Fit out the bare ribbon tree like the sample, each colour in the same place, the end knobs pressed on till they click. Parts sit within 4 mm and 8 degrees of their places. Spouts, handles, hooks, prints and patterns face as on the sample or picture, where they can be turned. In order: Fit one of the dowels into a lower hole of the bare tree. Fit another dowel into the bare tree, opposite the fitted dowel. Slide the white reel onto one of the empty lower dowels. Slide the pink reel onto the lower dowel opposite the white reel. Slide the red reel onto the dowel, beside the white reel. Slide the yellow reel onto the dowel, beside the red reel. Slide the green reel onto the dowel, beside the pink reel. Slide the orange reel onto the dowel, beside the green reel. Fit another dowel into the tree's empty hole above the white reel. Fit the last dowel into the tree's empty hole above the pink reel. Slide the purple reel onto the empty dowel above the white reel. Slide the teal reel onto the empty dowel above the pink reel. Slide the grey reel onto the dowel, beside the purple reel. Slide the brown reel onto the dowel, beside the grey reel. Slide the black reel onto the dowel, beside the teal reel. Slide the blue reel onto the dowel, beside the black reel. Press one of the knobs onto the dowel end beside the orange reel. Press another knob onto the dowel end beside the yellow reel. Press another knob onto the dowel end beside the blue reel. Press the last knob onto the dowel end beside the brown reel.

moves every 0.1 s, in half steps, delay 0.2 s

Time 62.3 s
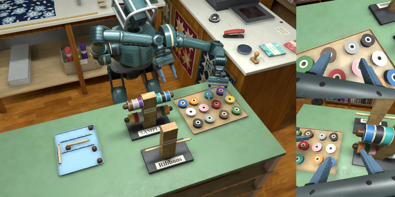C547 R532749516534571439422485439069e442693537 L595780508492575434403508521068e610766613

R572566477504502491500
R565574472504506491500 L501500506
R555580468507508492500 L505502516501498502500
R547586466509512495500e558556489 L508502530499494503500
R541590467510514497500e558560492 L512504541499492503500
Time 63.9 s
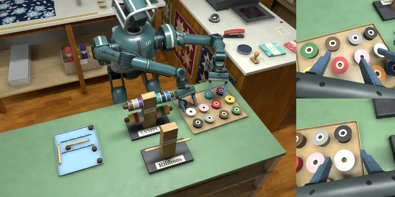C547 R559791502530576443412500453066e472724530 L598781518494575434401506516068e612761625

hold
R503502501
R505506501e502514496
R506514503e506522494
R506522503e508528493
R506524503e507524496
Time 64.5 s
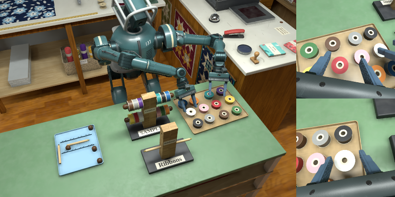C547 R560792502530577443412500453064e473726529 L598781518494575434401506516068e612761625

R505526501
R503522501500502500500
R500516500e502516496
R500508500e497512495
Re497510495
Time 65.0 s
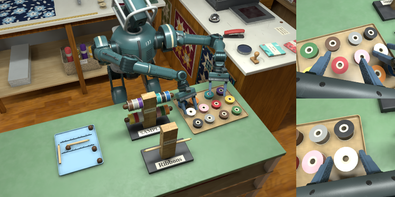C547 R561797502530577443411500454064e475731529 L598781518494575434401506516068e612761625

hold
hold
R500500500500500500485
hold
hold
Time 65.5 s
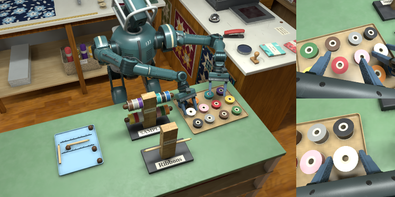C547 R561799502529577443411500454064e474733528 L598781518494575434401506516068e612761625

hold
R500498500
R500494500
R500482500
R500468500
